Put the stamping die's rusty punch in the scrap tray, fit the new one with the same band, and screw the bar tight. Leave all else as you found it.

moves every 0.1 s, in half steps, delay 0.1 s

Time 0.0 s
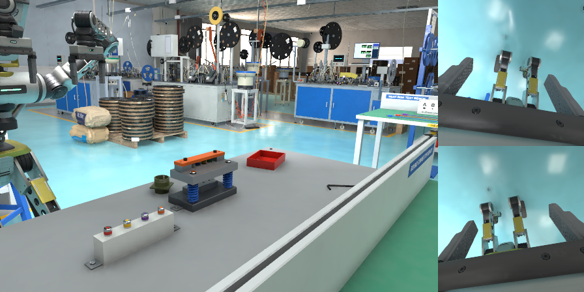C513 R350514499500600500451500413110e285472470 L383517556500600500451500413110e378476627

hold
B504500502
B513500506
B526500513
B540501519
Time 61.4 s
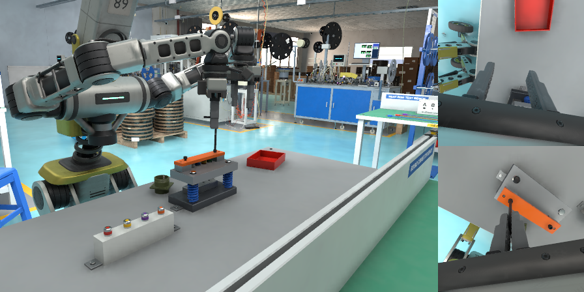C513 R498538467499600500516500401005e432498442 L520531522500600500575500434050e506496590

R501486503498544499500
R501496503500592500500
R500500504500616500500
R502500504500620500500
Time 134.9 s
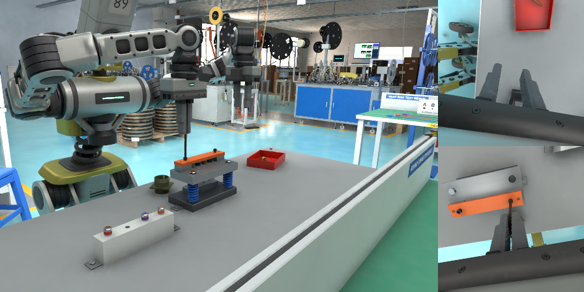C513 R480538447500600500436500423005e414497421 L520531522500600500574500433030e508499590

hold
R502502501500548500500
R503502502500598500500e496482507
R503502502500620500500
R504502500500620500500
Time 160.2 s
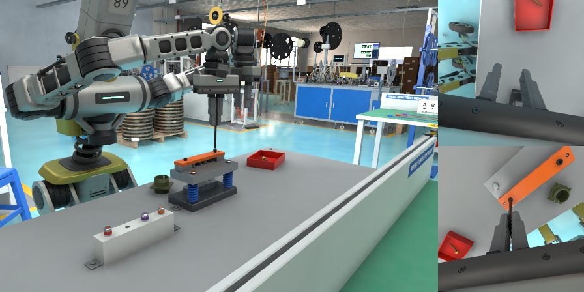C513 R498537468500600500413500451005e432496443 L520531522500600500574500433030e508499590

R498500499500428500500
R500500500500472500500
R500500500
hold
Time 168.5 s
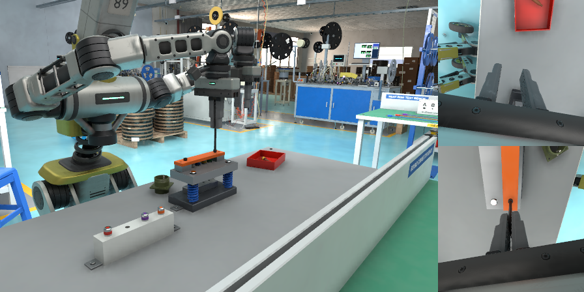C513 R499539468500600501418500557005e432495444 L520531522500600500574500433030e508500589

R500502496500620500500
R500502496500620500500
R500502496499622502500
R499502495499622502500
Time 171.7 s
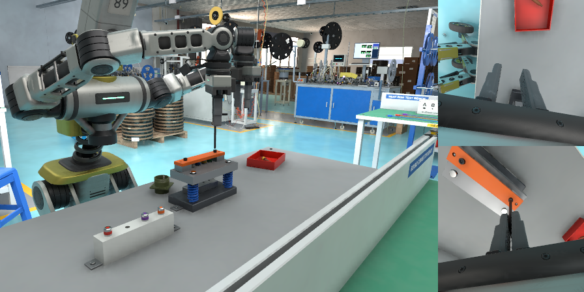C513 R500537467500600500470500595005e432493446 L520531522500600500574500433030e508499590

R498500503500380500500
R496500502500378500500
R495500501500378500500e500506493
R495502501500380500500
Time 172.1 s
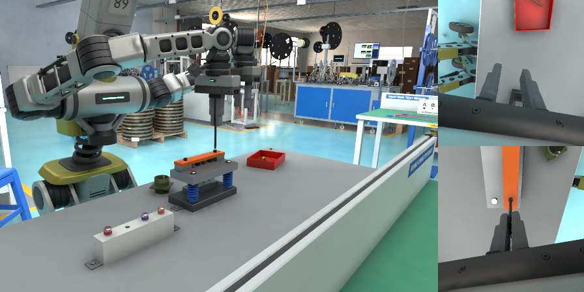C513 R499537468500600500407500537005e432495444 L520531522500600500574500433030e508499590

R497500501500380500500
R497500498500378500500
R497500498500378500500
R497502498500388500500
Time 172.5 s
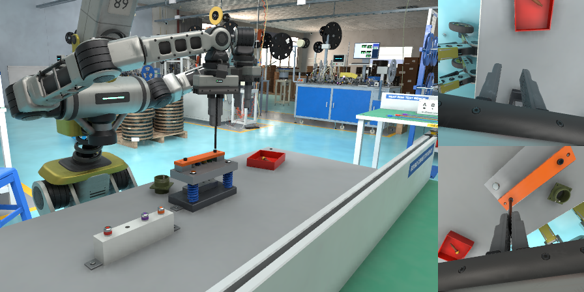C513 R498537468500600500413500451005e432497443 L520531522500600500574500433030e508500590

R498500499499428502500
hold
R500500500500496500500
hold
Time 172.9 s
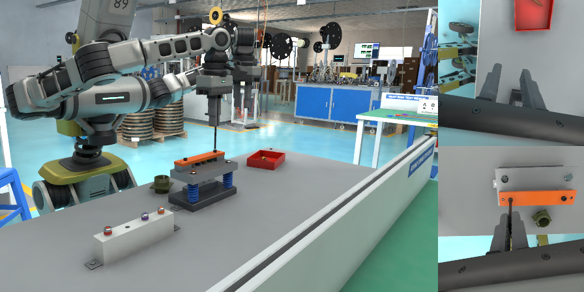C513 R498537468500600500450500413005e433499442 L520531522500600500574500433030e508500590

hold
R500506500
R500512500
R500510500
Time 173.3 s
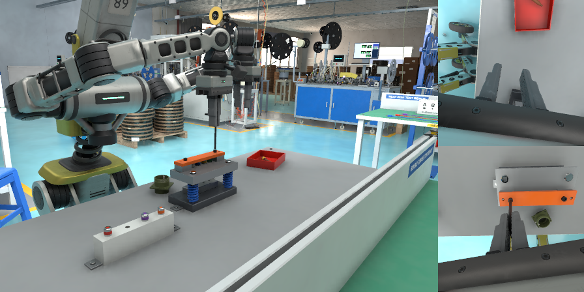C513 R498538468500600500450500413005e433499442 L520531522500600500574500433030e508500590

hold
hold
R502502501500548500500
R503502502500596500500e499488506
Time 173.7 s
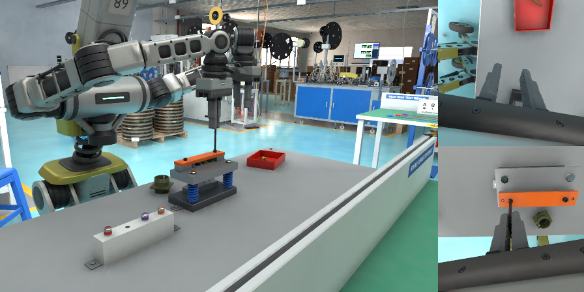C513 R498539468500600500450500413005e433499441 L520531522500600500574500433030e508499590

R503502502500618500500
R503502502500620500500
R504502500500620500500
R504502500500620500500
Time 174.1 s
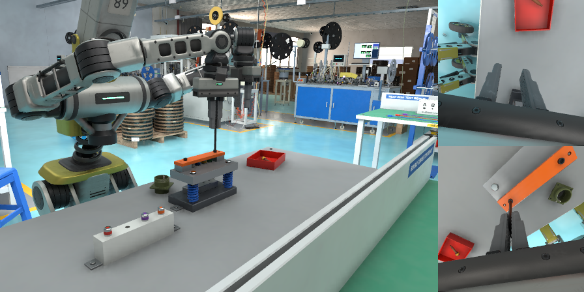C513 R498539468500600500404500473005e432497443 L520531522500600500574500433030e508499590

R504502498500620500500
R504502498500620500500
R502502497500620500500
R502502497499620502500
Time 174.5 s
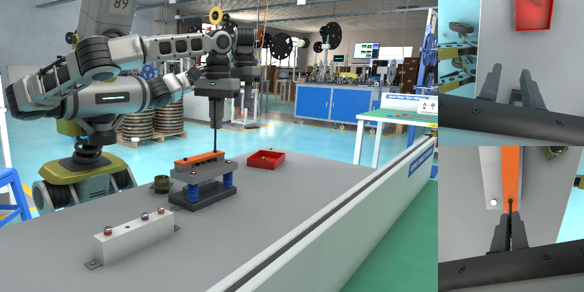C513 R499539468500600500418500557005e432495444 L520531522500600500574500433030e508499590

R500502496499622502500e496484507
R500502496499622502500
R499502495500620500500
R499502495499620502500
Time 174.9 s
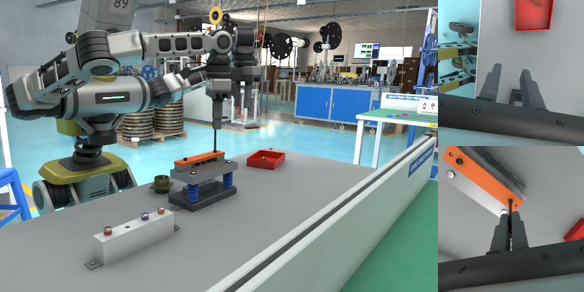C513 R500539467500600500492500600005e432493445 L520531522500600500574500433030e508499590

R498502496499620502500
R497502498499620502500
R495502497499620502500
R495502497499620502500e492480509
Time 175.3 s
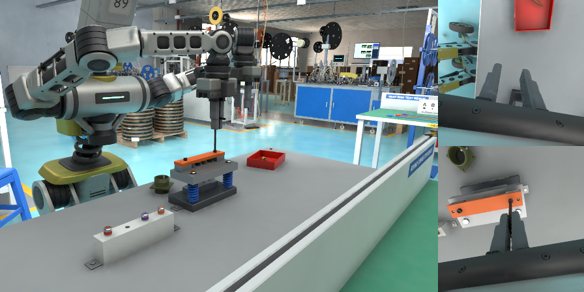C513 R499539467500600500572500570005e430490446 L520531522500600500574500433030e508499590

R496502500499620502500
R495502501499620502500
R495502501499620502500
R496502502500620500500
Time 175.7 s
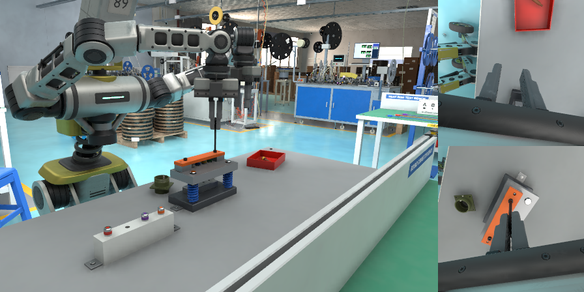C513 R499539466500600500599500489005e429486447 L520531522500600500574500433030e508499590

R496502502500620500500
R498500503499612502500
R499492502499572502500
R499484502500518500500
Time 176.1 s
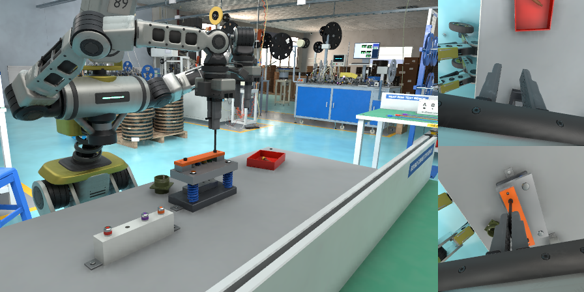C513 R498539467501600500564500423005e428482450 L520531522500600500574500433030e508499590

R499484497500454500500
R502492497500406500500
R505500496500384500500
R504502498500380500500e505514491
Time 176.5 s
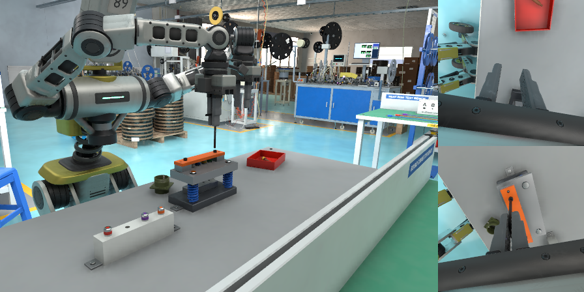C513 R498537467500600500574500433005e428483450 L520531522500600500574500433030e508499590

R504500498500380500500
R504500500500380500500
R504500500500380500500
R503502502500380500500
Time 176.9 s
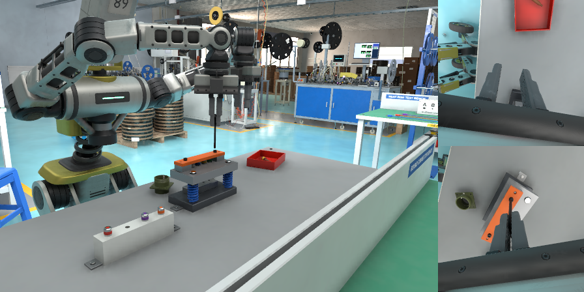C513 R499537466500600500599500514005e429486448 L520531522500600500574500433030e508499590

R503502502500378500500
R503502502500378500500
R502500504500380500500
R502500504500380500500
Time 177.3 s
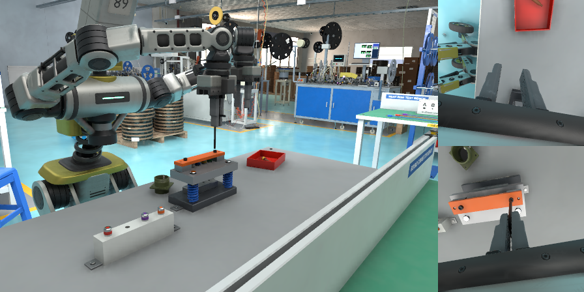C513 R499537467500600500561500579005e431490446 L520531522500600500574500433030e508499590

R500500504500378500500
R500502504502378501500
R500500504502380501500
R498500503500380500500
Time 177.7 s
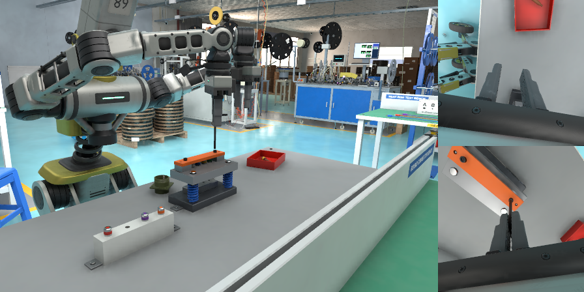C513 R500537468500600500466500594005e432493445 L520531522500600500574500433030e508499590

R498500503501380498500
R496502502500378500500e499504495
R496502502500378500500
R495500501500380500500
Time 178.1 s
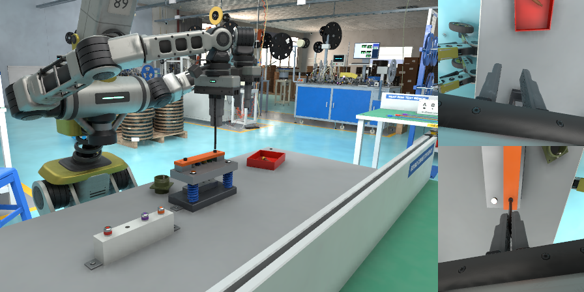C513 R499537468500600500406500534005e432495444 L520531522500600500574500433030e508499590

R496500500500380500500
R497500498500378500500
R497502498500378500500
R497502498500388500500
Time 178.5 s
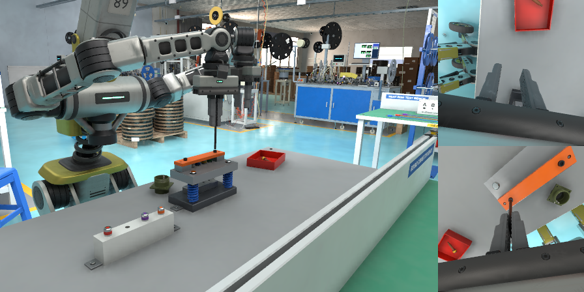C513 R498537468500600500409500458005e432497443 L520531522500600500574500433030e508499590

R498500499500428500500
hold
R500500500500496500500
hold
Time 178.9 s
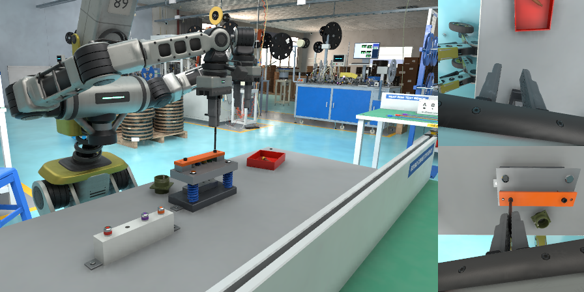C513 R498538468500600500453500412005e432499442 L520531522500600500574500433030e508499590

hold
R500502500500500500500
R501504498
R501506498
R500508500
hold
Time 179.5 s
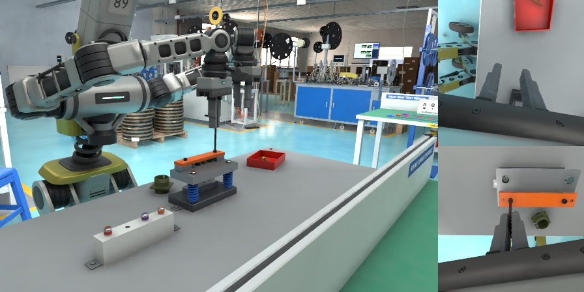C513 R498538468500600500453500412005e433499442 L520531522500600500574500433030e508499590

R500504500
R500502500
hold
R500502500500506500500
R502502501500544500500
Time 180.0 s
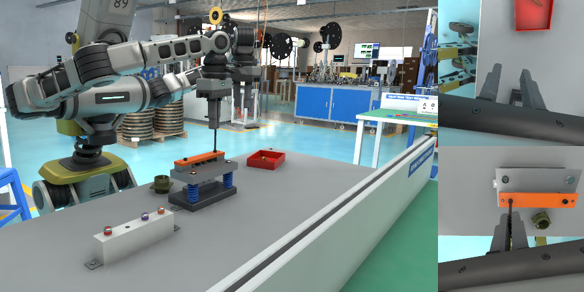C513 R498539468500600500453500412005e432499441 L520531522500600500574500433030e508499590

R502502501500584500500
R503502502499604502500
R503502502499608502500
R504502500500608500500
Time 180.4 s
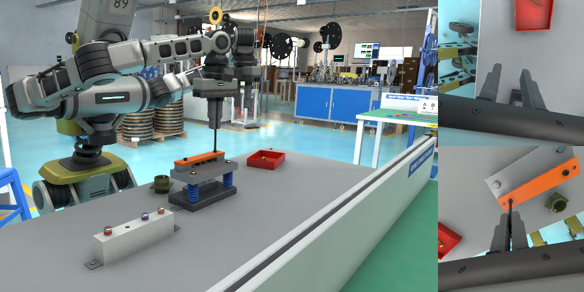C513 R498539468500600500411500454005e433499442 L520531522500600500574500433030e508499590

R503502499500608500500e497486505
R504502498500608500500
R504502498500608500500
R504502498500608500500
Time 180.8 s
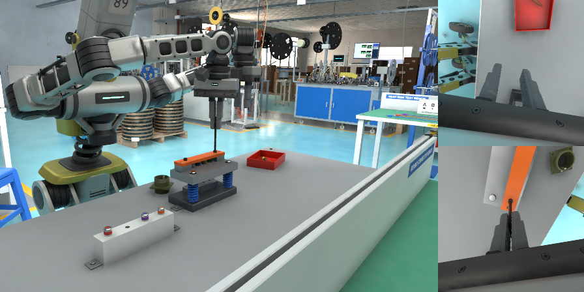C513 R499539468500600501405500531005e432496443 L520531522500600500574500433030e508499590

R502502497499610502500
R502502497499610502500
R500502496497608501500
R500502496497608501500
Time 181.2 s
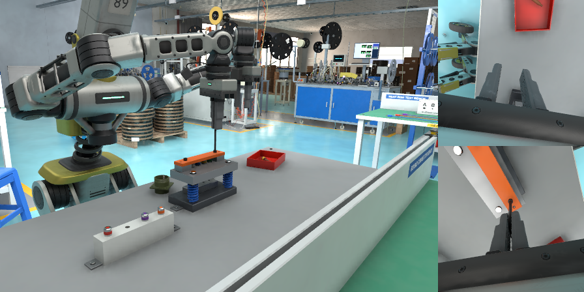C513 R500539468500600501447499585005e432495444 L520531522500600500574500433030e508499590

R499502495500608500500
R499502495500608500500
R498502496499608502500e495484509
R498502496499608502500
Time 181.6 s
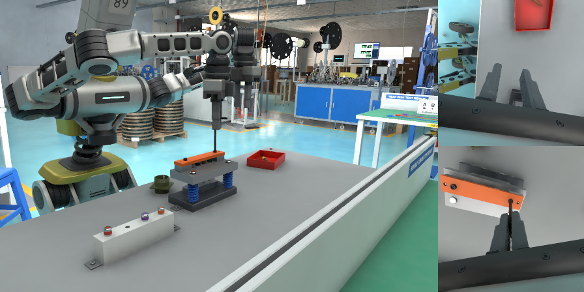C513 R500539467501600501532499595005e431492444 L520531522500600500574500433030e508499590

R498502496499606502500
R497502498499598502500
R497502498499590502500
R497502498499584502500
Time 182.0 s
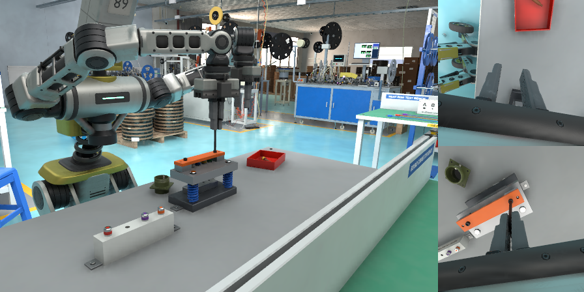C513 R499539466500600501588500548005e430489446 L520531522500600500574500433030e508499590

R497502498500578500500
R498502499500550500500
R498502499500520500500
R500502500
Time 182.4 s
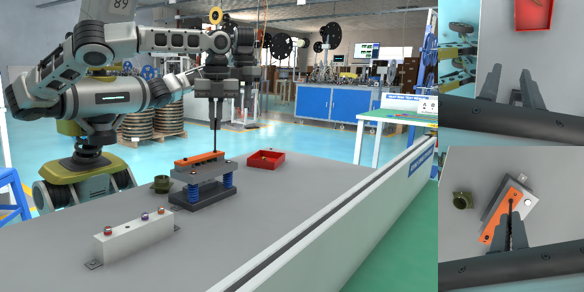C513 R499539466500600501600500507005e429487446 L520531522500600500574500433030e508499590

hold
R500502500500504500500
R500502500500516500500
R500502500500524500500
R500502500500518500500
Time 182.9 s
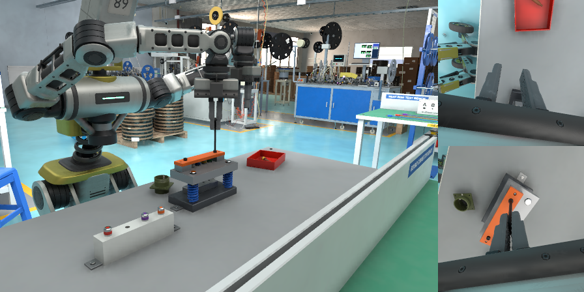C513 R499539466500600500600500501005e429487447 L520531522500600500574500433030e508499590

R500502500500508500500
hold
hold
R500502500500514500500
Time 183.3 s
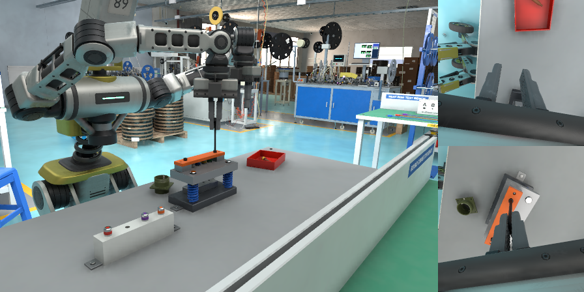C513 R498539466500600500600500493005e429487447 L520531522500600500574500433030e508499590

R500502500500524500500
R500502500500520500500
hold
hold
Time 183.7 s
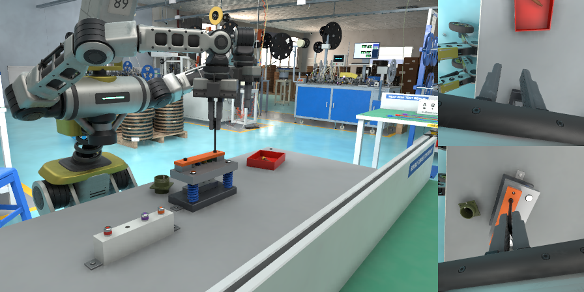C513 R498539466499600500599501484006e429487448 L520531522500600500574500433030e508499590

R500502500501474498500 L500502493494500506500
R502500501501452498500 L500506484486498512500
R503492499500462500500 L499510469472498523500
R500484500501482498500 L499512458463500531500e501522514
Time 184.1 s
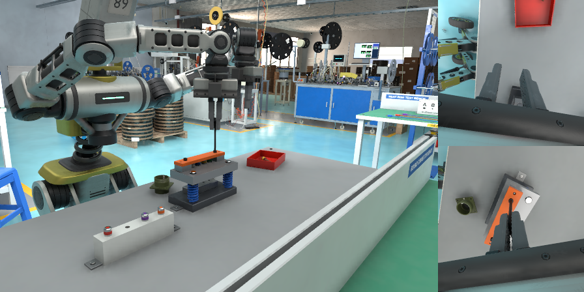C513 R498539466500600500600500494005e429487447 L520531521497600497574500433030e508501590

R501480503506488494500 L500514453457500537500
R504480505514480485500 L501512452456500539500
R512482519522464474500 L502510453457500537500
R521484536530452462500 L500508456461500535500
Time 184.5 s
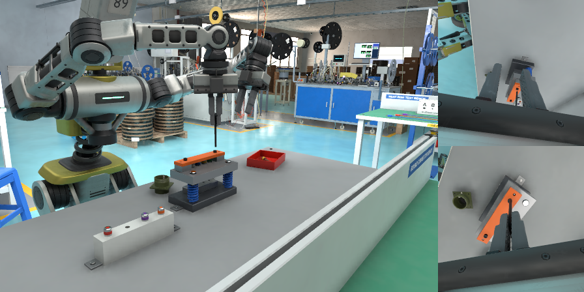C513 R499536467505600505599495512005e427486444 L520534511471590467575500434030e509506593

R531496558533446452500 L500506468469498528500
R539508576532444447500e487540451 L502504478478498517500
R541516584526448444500 L500502488489500507500
R540516582522454443500
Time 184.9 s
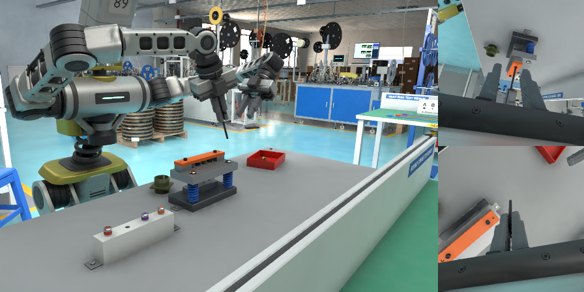C513 R505535478529590533580459543005e423492433 L520536504454572448575500434030e510512593

R531512565516466454500
R521508543510478467500
R508504521506490482500
hold
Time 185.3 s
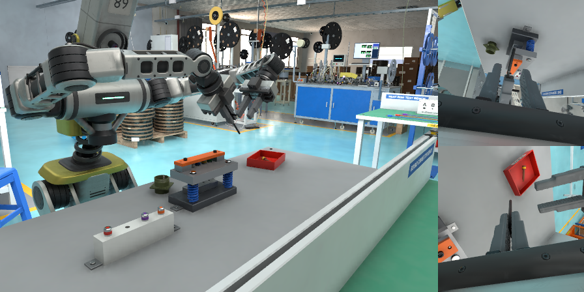C513 R511537491545574551551432553005e424502428 L520536503454571447575500434030e510512593

R500500500
hold
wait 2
L498504496
L493510491
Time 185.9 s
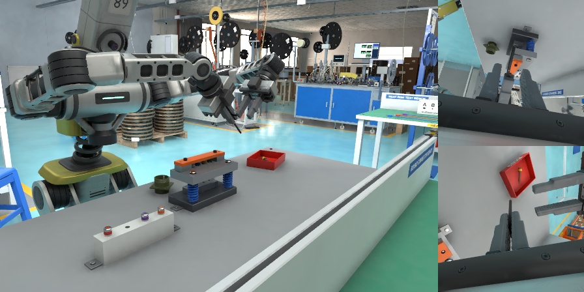C513 R512537493547570554546429553005e424503427 L520536503454571447575500434030e510512593

L486518485
L482524480500498500500
L482528480
L483524481
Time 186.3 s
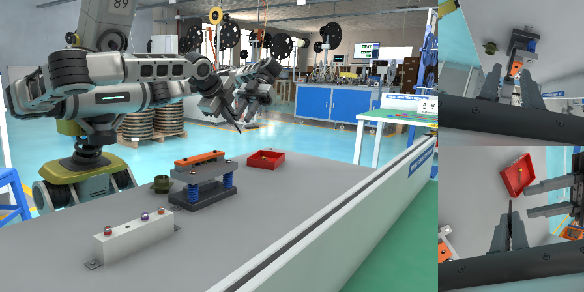C513 R512537493547570553546429553005e424503428 L518539501454571447575500434030e510512593

L488518486
L492512490
hold
hold
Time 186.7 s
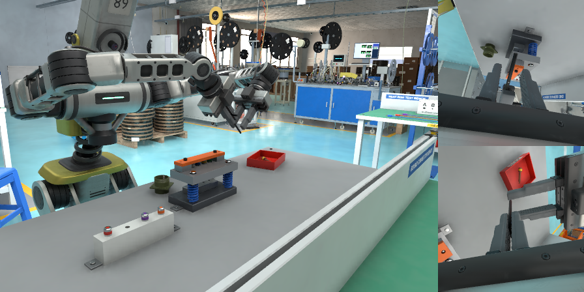C513 R512537493547570553546429553005e424503428 L515543497454571447576500435030e511513592

L500500500501500498470
hold
hold
hold
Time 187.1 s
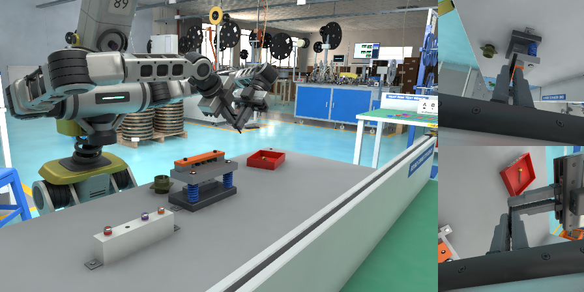C513 R512537493547570553546429553005e424503428 L515543497454571447576500435005e511513592

hold
hold
R500500500500500500525
hold
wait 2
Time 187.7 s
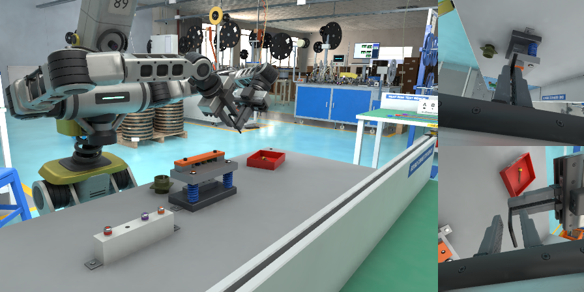C513 R512537493547570553546429553030e424503428 L515543497455572447576500435005e511513592

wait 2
B503500495
B511500482
L501500498 B523499464
B533498448
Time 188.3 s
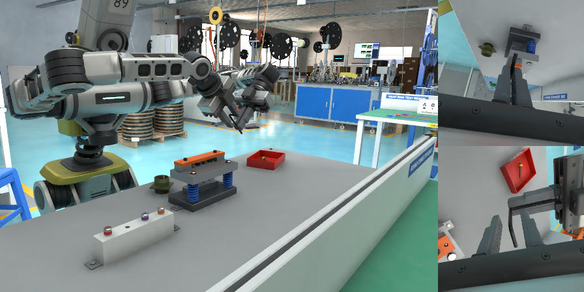C513 R513537487549570552548429552030e423503426 L516543492453571448573499432005e513513589

R501502494 L501500494 B539498439
B539498438
B534499446
L499500502 B525499460
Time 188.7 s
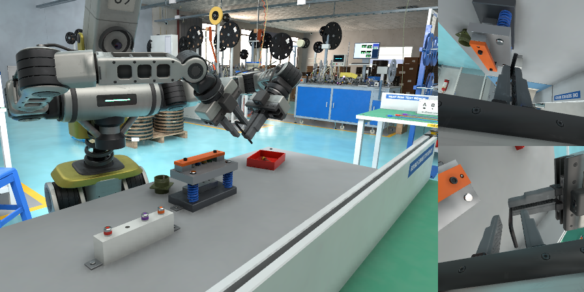C513 R515538455557570543556429542030e416503412 L519543459444572458560500420005e533513557

B514499478
R500498504 L500500504
L501498505
hold
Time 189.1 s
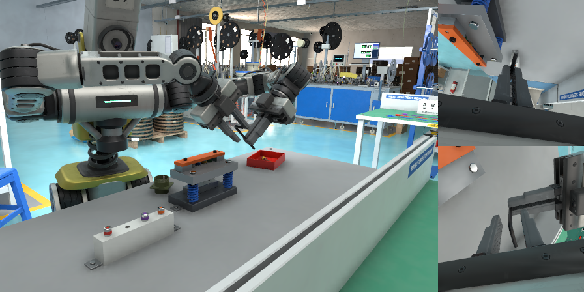C513 R515537445559570539559429539030e412503406 L519544449442572461556500417005e540513541

R500500500
hold
hold
R498498499
R493492496 L505504503
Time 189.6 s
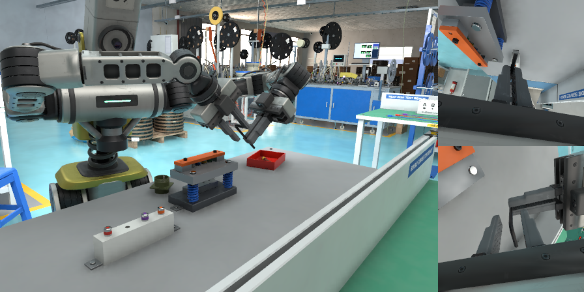C513 R515537446559570539559429539030e413503406 L519543450442572461556500417005e540513542

R483482490 L512508507
R462474478497500505500 L526516515501502498500
R439470466494500510500 L541522522501504494500
R418476458489500514500 L563526530502508485500
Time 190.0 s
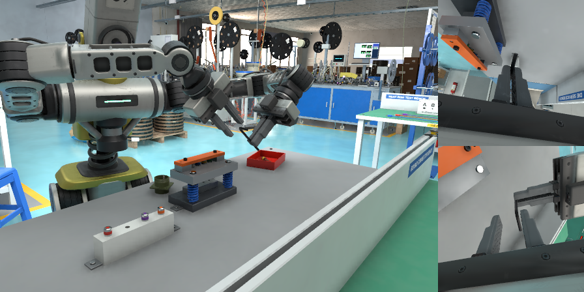C513 R509533442557572538560431540030e409501405 L523546452443572462555499416005e540514543

R402484454485500521500 L585528536503512476500
R394492451482500527500 L600532538504518470500
R391494452483500529500 L608534541506520466500
R390496451483500529500 L613534541507522465500e501488482
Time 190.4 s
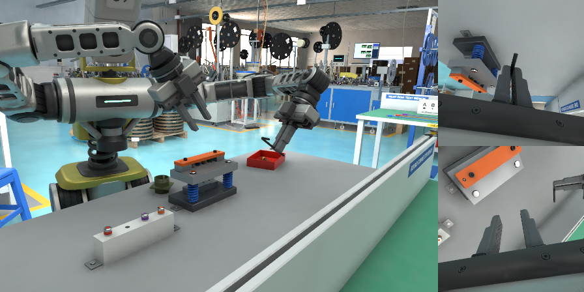C513 R488530433546584529570446547030e395494402 L541552460453582468545492411005e540515544

R388496450481498528500 L613532541509524466500
R387494447481498528500 L613530541509524466500
R389492448483500529500e437478505 L613532541510524467500
R388494450483500529500e438478507 L615532542512524468500
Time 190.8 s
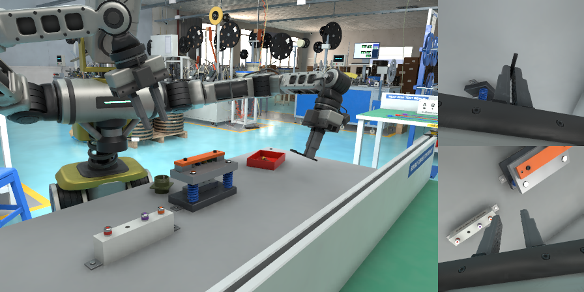C513 R465529422528594518579467552030e381490401 L565559468470593480527488404005e540514539

R388494450481500528500 L613532541514526469500
R392492450482500527500 L608538541514526469500
R400492453485500526500 L599548537514526469500
R424494464488500521500 L576562529514522473500
